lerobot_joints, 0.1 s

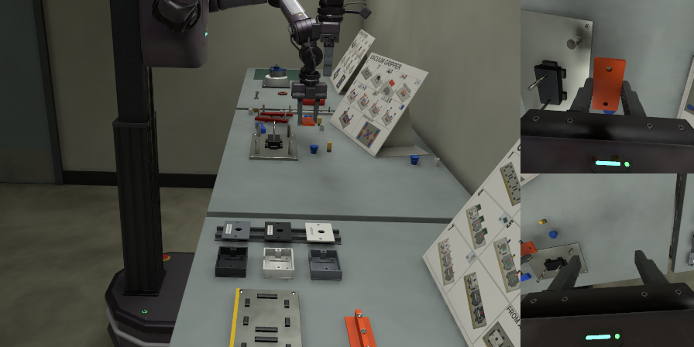R joints 147 45 -145 94 -79 35 130, 494 -350 1155, 0 0 -100, -10 -100 0, 79. L joints 100 0 -116 81 -65 13 85, 473 -49 937, 0 -1 -100, 100 5 0, 39. Torso joints 785. Base. Camera 341 -1742 1390, -1 93 -36, 100 2 2
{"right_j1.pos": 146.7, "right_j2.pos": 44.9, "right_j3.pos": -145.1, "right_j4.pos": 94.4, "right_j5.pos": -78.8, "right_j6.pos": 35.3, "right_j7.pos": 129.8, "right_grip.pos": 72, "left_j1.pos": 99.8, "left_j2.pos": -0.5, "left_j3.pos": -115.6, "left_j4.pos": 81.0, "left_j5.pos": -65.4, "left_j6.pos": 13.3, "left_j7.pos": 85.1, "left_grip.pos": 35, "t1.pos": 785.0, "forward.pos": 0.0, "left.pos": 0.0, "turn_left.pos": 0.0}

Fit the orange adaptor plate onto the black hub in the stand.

{"right_j1.pos": 146.7, "right_j2.pos": 44.9, "right_j3.pos": -145.1, "right_j4.pos": 94.3, "right_j5.pos": -78.8, "right_j6.pos": 35.3, "right_j7.pos": 129.8, "right_grip.pos": 72, "left_j1.pos": 100.8, "left_j2.pos": -1.0, "left_j3.pos": -111.9, "left_j4.pos": 88.1, "left_j5.pos": -67.8, "left_j6.pos": 11.2, "left_j7.pos": 90.5, "left_grip.pos": 26, "t1.pos": 785.2, "forward.pos": 0.0, "left.pos": -0.1, "turn_left.pos": 0.0}
